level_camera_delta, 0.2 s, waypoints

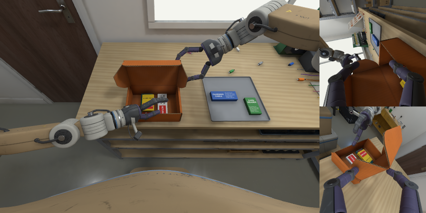R 92 389 407, -81 56 -17, -51 -54 67, 67, tips 0 -42 146, 0 41 146. L 4 447 274, 85 26 45, -29 96 1, 73, tips 0 49 146, 0 -40 147. Base. Head 0 58. Camera 1400, 0 85 52, 100 0 0

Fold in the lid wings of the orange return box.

R499494502499495492499t500500500i500500500 L458487508500500501511t500510499i500500500 B500500500 E501499
